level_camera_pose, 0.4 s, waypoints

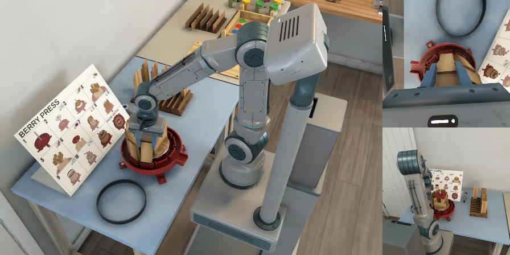R -157 956 811, -10 99 1, -99 -10 12, 39. Base. Camera 1146, 0 73 68, 100 0 0
R461739453490599501401490512039 B500500500

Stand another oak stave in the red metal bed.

R461740453493600501401493512000
